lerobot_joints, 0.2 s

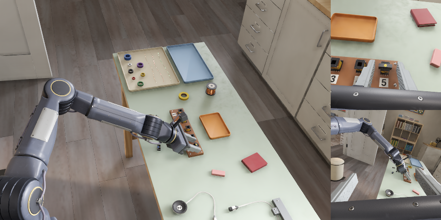R joints 11 38 5 98 60 82 26, 457 -50 263, -13 99 -7, 92 14 35, 110. L joints -116 -64 -121 88 61 -22 47, 641 423 36, 77 0 -63, 0 -100 0, 40. Torso joints 503. Camera 263 -316 1013, 23 68 -70, 96 -28 5
{"right_j1.pos": 11.0, "right_j2.pos": 37.5, "right_j3.pos": 4.6, "right_j4.pos": 97.5, "right_j5.pos": 60.4, "right_j6.pos": 81.6, "right_j7.pos": 26.3, "right_grip.pos": 100, "left_j1.pos": -115.5, "left_j2.pos": -64.4, "left_j3.pos": -121.4, "left_j4.pos": 87.7, "left_j5.pos": 61.2, "left_j6.pos": -22.5, "left_j7.pos": 46.8, "left_grip.pos": 37, "t1.pos": 503.2}

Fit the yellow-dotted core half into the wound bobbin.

{"right_j1.pos": 11.0, "right_j2.pos": 37.5, "right_j3.pos": 4.6, "right_j4.pos": 97.5, "right_j5.pos": 60.4, "right_j6.pos": 81.6, "right_j7.pos": 26.3, "right_grip.pos": 100, "left_j1.pos": -115.8, "left_j2.pos": -64.9, "left_j3.pos": -121.5, "left_j4.pos": 87.2, "left_j5.pos": 61.1, "left_j6.pos": -22.4, "left_j7.pos": 46.7, "left_grip.pos": 37, "t1.pos": 503.3}
